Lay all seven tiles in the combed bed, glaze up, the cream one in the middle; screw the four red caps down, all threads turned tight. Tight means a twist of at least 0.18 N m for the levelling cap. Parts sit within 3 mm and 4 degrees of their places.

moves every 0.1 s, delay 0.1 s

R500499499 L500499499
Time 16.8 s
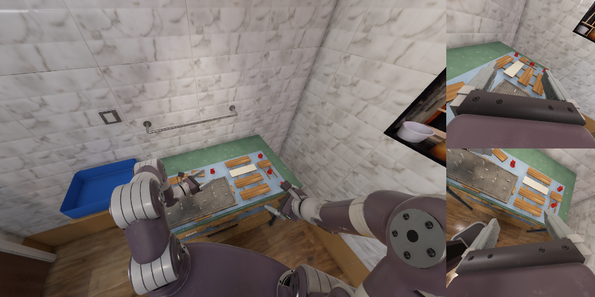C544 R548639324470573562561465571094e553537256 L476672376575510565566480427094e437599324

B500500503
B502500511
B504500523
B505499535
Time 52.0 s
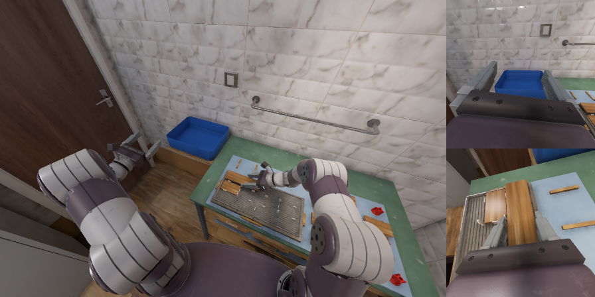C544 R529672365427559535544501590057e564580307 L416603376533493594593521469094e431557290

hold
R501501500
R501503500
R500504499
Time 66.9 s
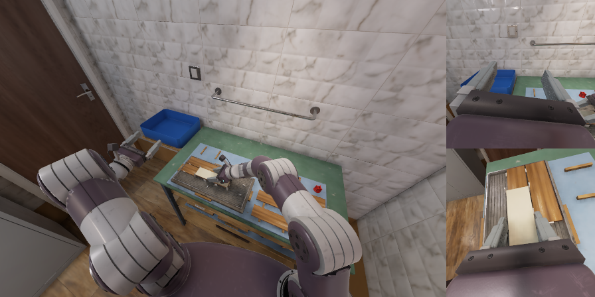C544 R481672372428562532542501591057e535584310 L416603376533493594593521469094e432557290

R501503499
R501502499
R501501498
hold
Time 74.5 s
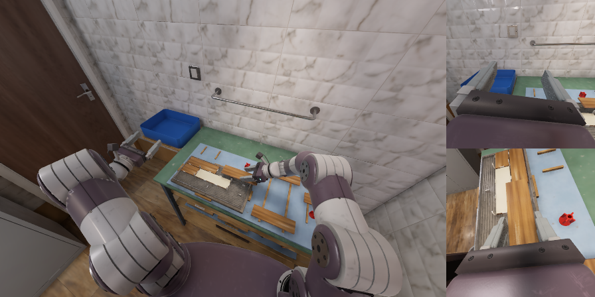C544 R522661368430564532543501591057e559571304 L416603376533494594593521469094e432557290

R486509510
R494506504
hold
hold
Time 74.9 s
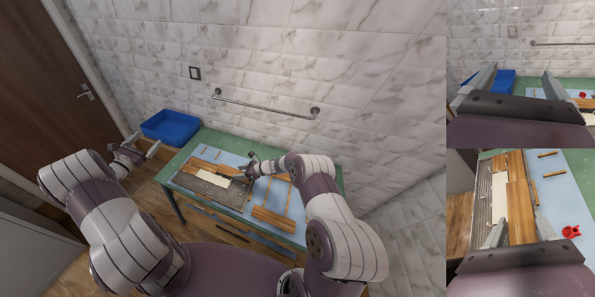C544 R515665372430563533543500590057e554576308 L416603376533494594593521469094e432557290

hold
hold
hold
R502499499
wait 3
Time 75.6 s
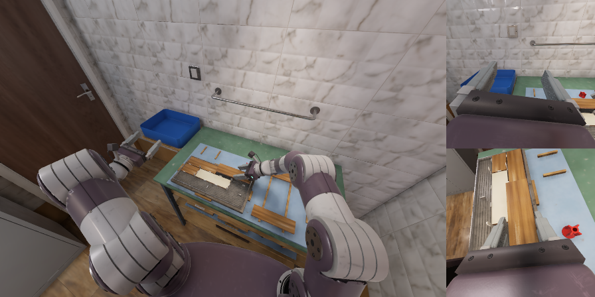C544 R516665372430563533543500590057e555576308 L416603376533493594593521469094e431557290

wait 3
R501498500501500501500
R502499501
R502500500500500501500
R501501500
R500505499
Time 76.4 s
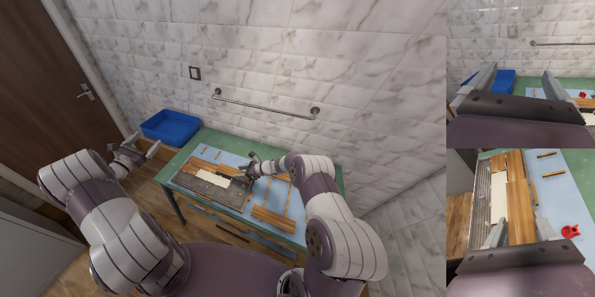C544 R516665373430563533543500590057e555577308 L416603376533493594593521469094e431557290

R500508499
R501510499
R501510499
R501509499
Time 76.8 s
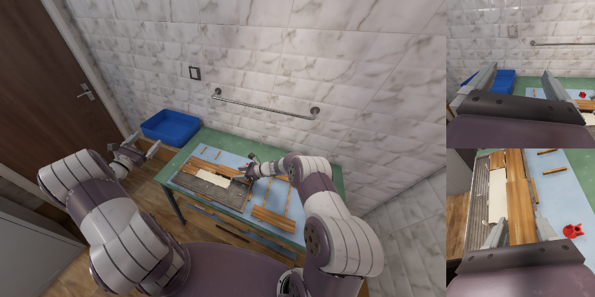C544 R516669373429563533543501590057e555579310 L416603376533493594593521469094e431557290

R501507499
R501505498
R501504498
R501503499
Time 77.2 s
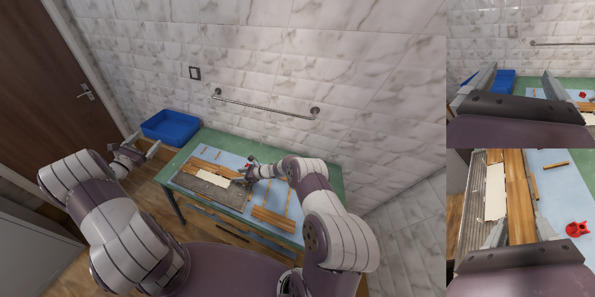C544 R516673373429563533543501590057e555582311 L416603376533494594593521469094e431557290

R501502499
hold
R500499499
hold
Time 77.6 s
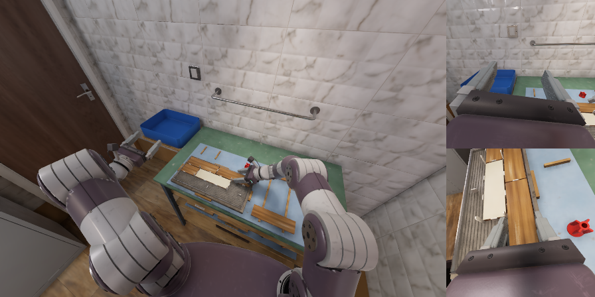C544 R516674373430563533543501590057e555583311 L416603376533493594593521469094e431557290

hold
R501499499500500500510
hold
hold
hold
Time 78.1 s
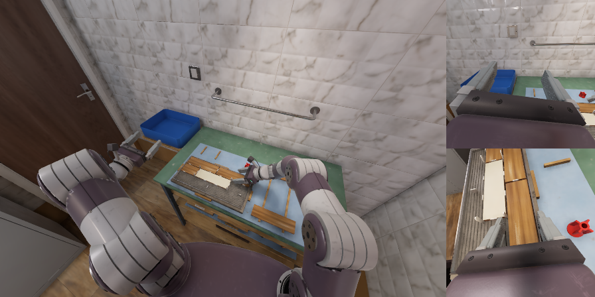C544 R516674373430563533543501590067e555583311 L416603376533493594593521469094e431557290

R501497499
R501488499
R503478498500500500515
R518478493
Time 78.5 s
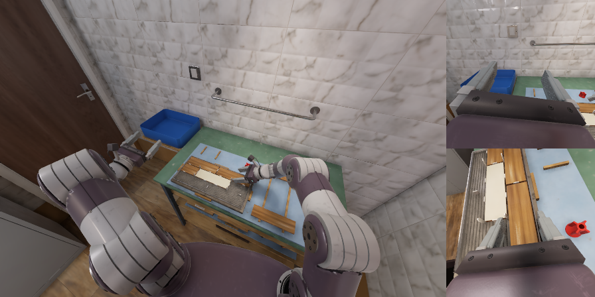C544 R517669373430563533543501590081e555580310 L416603376533493594593521469094e431557290

R535485487
R545492483
R549497482
R550500482
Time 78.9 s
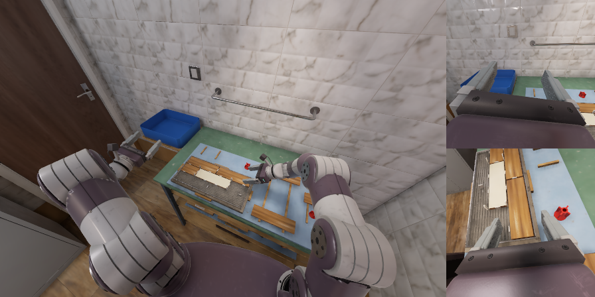C544 R531665368430563533543500590082e562576306 L416603376534493594593521469094e431557291

R550500482
R550500482
R550500482
R550500482
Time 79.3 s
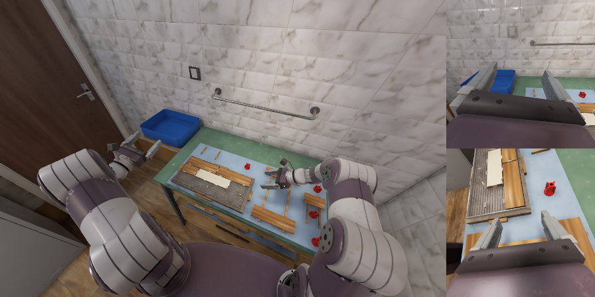C544 R553665361429562533543500590082e574575302 L416603376534493594593521468094e431557291

R550500482
R549500482
R550500482
R549501482
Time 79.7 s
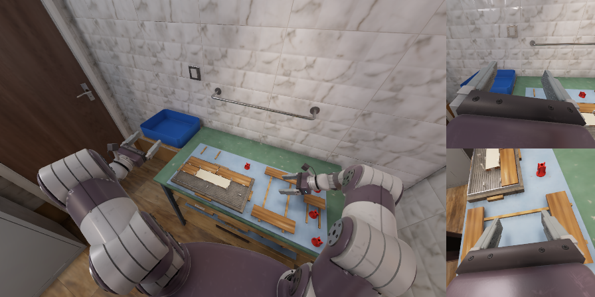C544 R574665354429562534543500590082e586577298 L416603376534493594592521468094e431557291

R550501482
R549500482
R549500482
R547500483
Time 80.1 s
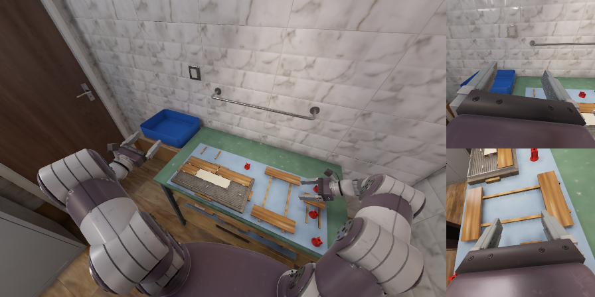C544 R595665347429562533543500590082e598582294 L416603376534493594592521468094e431557291

R543500484
R531502488
R519504492
R508503496
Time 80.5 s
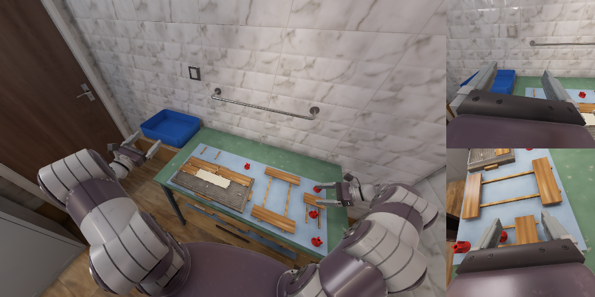C544 R611665342429562533543500590082e607589290 L416603376533494594592521469094e431557291

hold
hold
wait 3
R499499499
hold
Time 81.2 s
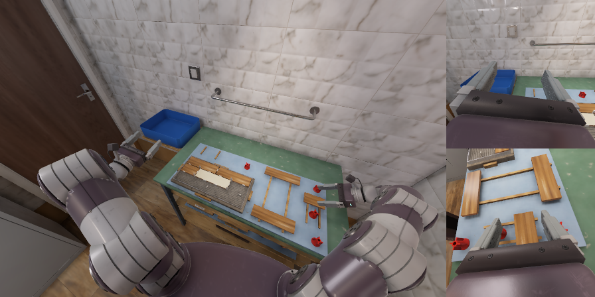C544 R612666341429562533543500590082e608590289 L416603376533494594593521469094e431557291

hold
R499499499
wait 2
R498511502500500501492
R497522505501500501500
R498524504
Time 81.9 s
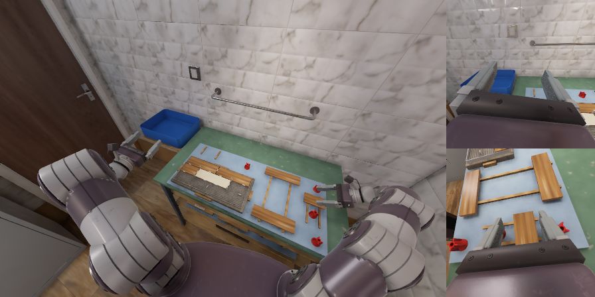C544 R612671343428561533542500591074e609594291 L416603376533493594593521469094e431557291

R500520501
R500513499
R500507499
hold
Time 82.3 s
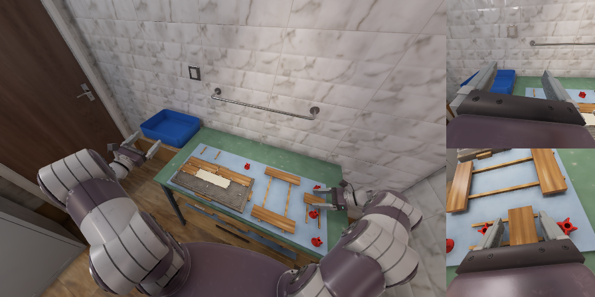C544 R612677343428561534543500591074e610599291 L416603376533494594593521469094e431557291

hold
R499499499500500500460
R499499499500500500460
R500499499500500500460
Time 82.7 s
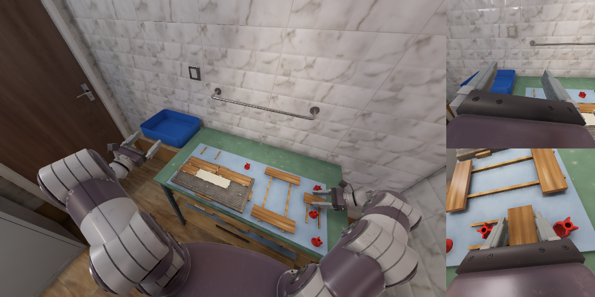C544 R612678343428561534543500590057e610600291 L416603376533493594593521469094e431557291

R500499499500500500490
R499499499500501500490
R499499499500501500490
R500499499500500500500
hold
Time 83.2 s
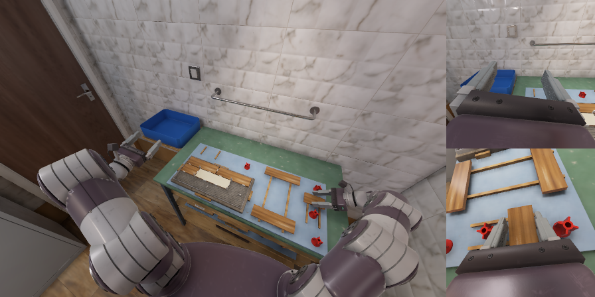C544 R612678343429561534543500590057e610600291 L416603376533493594593521469094e431557291

hold
hold
hold
R499487499
R498474500
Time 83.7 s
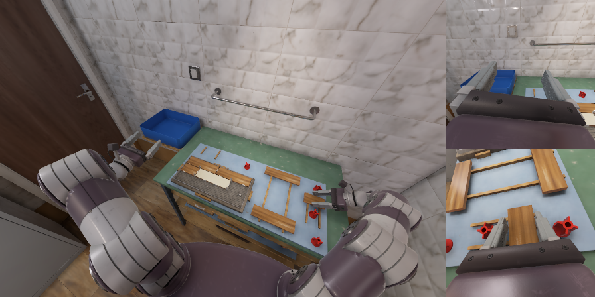C544 R612676343429561534543500590057e610598291 L416603376533494594593521469094e431557291

R490463501
R479460502
R465470504
R453483506
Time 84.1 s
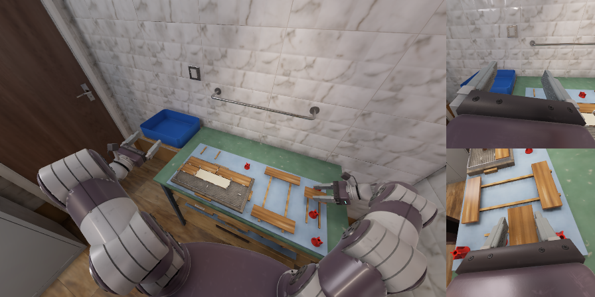C544 R603662344429562534544500590057e603583291 L416603376533493594593521469094e431557291

R448492507
R447496507500499500500
R446498507
R446499507
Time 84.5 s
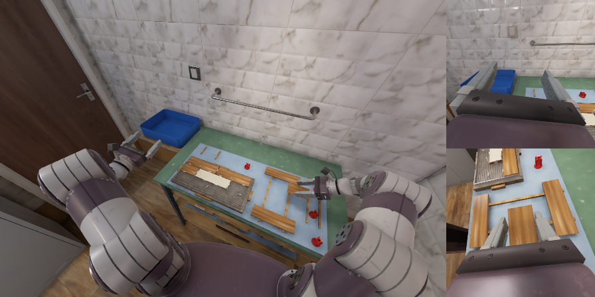C544 R584660347429562534543500590057e594576292 L416603376533494594593521469094e431557291

R447499507
R447498507
R447498507
R447499507
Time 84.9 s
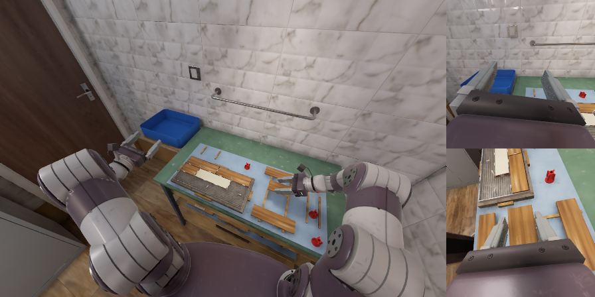C544 R561660350429562533543500590057e581570294 L416603376533494594593521469094e431557291

R447499507
R447498507
R447498506
R447499506
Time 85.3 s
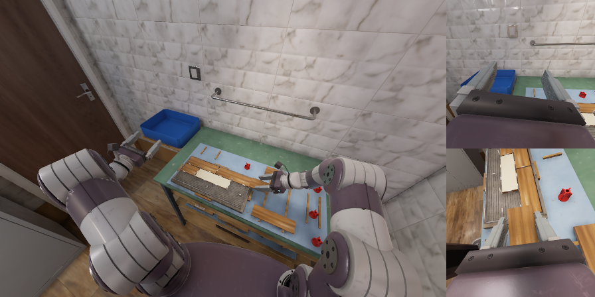C544 R535660354430563533543500590057e565567297 L416603376533494594593521469094e431557291

R449501506
R454503506
R467506504
R481509502500499500500
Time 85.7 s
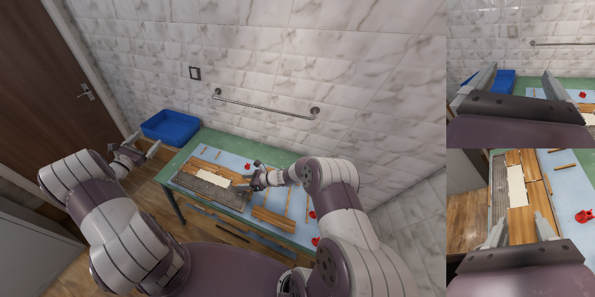C544 R517662356430563533543501590057e556568298 L416603376533494594593521469094e432557291

R492506500
hold
hold
hold
hold
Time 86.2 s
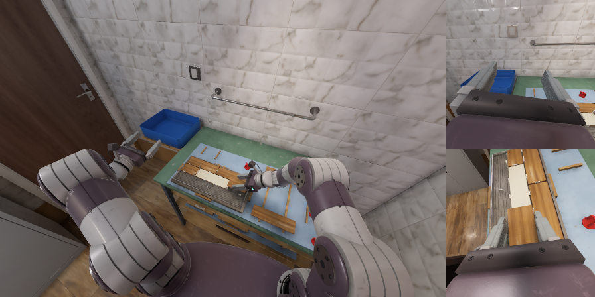C544 R514664357429563532542501591057e554570300 L416603376533493594593521469094e431557291

hold
R502499499
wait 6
R501499499501500501500
R502499498
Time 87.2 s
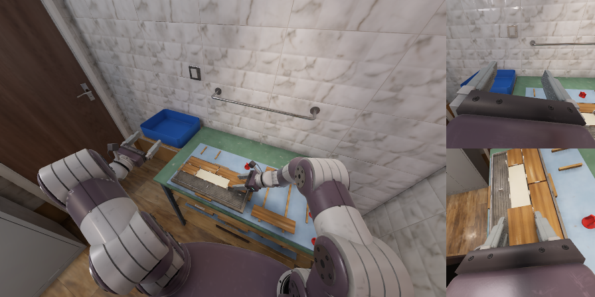C544 R514664357429563532542501591057e554570300 L416603376533493594593521469094e431557291

R502500498500501501500
R502502499
R501507499500500500500
R501510499
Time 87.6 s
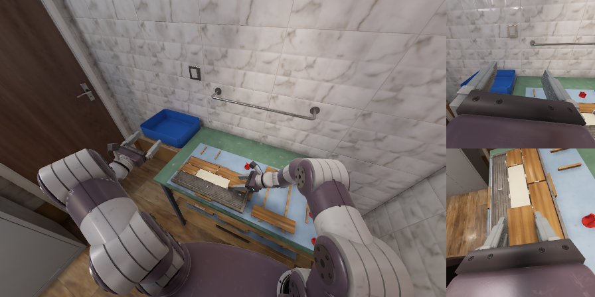C544 R515665357429562533543501590057e554571300 L416603376533493594593521469094e431557291

R500511498
R501511499
R501509499
R501507499
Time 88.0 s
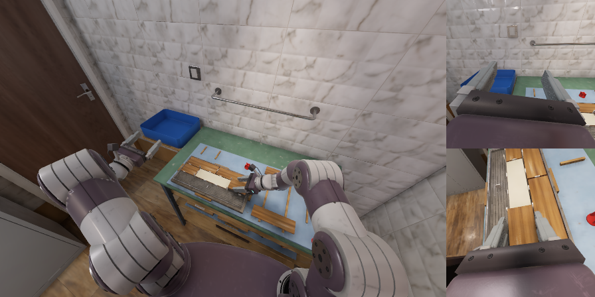C544 R515670357429562533543501591057e554575302 L416603376533494594593521469094e431557291

R500505499
R500504498
R501503498
R501502499
